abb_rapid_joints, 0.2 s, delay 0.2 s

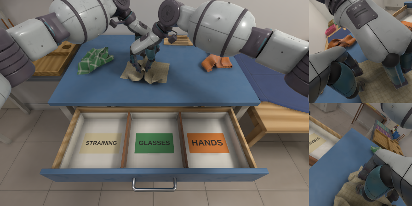R joints 110 28 -80 83 100 -63 -38, 789 50 172, 1 -1 -100, 5 100 -1, 0, tips 22 48 151, 29 68 153, 6 68 153. L joints 113 23 -81 58 113 -73 -64, 889 36 173, 0 0 -100, 6 100 0, 0, tips 23 -49 151, 30 -69 153, 6 -71 153. Torso joints 379. Base. Head 0 50. Camera 229 0 599, 64 0 -77, 0 -100 0
T_ROB_R: MoveAbsJ [110.0,27.6,-80.0,82.9,100.4,-62.8,-38.1], vmax, fine, tool0;
T_ROB_R: g_MoveTo 0.0;
T_ROB_R: Set_thumb [21.9,48.5,151.1];
T_ROB_R: Set_index [29.3,68.4,153.5];
T_ROB_R: Set_middle [5.8,67.9,152.7];
T_ROB_L: MoveAbsJ [112.9,23.4,-81.0,58.2,113.3,-72.5,-64.0], vmax, fine, tool0;
T_ROB_L: g_MoveTo 0.1;
T_ROB_L: Set_thumb [22.5,-49.3,150.8];
T_ROB_L: Set_index [29.8,-68.7,153.2];
T_ROB_L: Set_middle [5.6,-70.7,152.7];
Set_torso [379.3];
Set_base [0.0,0.0,0.0];
Set_head [0.0,50.1];

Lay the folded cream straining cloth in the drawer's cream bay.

T_ROB_R: MoveAbsJ [109.9,27.6,-79.7,82.9,100.4,-63.1,-38.0], vmax, fine, tool0;
T_ROB_R: Set_thumb [22.9,59.7,147.0];
T_ROB_R: Set_index [29.3,60.4,150.5];
T_ROB_R: Set_middle [6.3,64.8,151.8];
T_ROB_L: MoveAbsJ [113.0,23.4,-81.0,58.3,113.4,-72.6,-64.0], vmax, fine, tool0;
T_ROB_L: g_MoveTo 0.0;
T_ROB_L: Set_thumb [23.3,-58.7,147.5];
T_ROB_L: Set_index [29.4,-60.4,150.1];
T_ROB_L: Set_middle [5.6,-68.3,151.9];
Set_base [0.1,0.0,0.0];
Set_head [0.0,50.0];
